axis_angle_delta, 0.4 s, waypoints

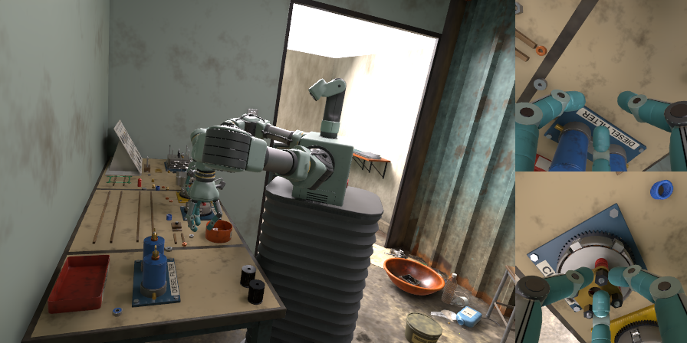R 528 -15 99, 0 0 -100, 92 -39 0, 18, tips 0 -17 147, 15 8 147, -15 9 146. L 351 308 127, 0 0 -100, -97 -25 0, 37, tips 0 27 147, 23 -13 147, -23 -13 147. Base. Camera -29 1157 550, 24 -94 -24, -95 -28 13

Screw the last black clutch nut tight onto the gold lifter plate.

right position: 0.0 0.0 -0.4; rotation: -0.01 0.00 1.00 20.0; gripper: 1.0; thumb: 0.0 0.5 0.0; index: -0.4 -0.2 0.0; middle: 0.4 -0.2 0.0
left position: 0.0 0.0 0.1; gripper: 3.8; thumb: 0.0 0.0 0.1; index: 0.0 0.0 0.0; middle: 0.0 -0.1 0.0
base: 0.0 0.0 0.0
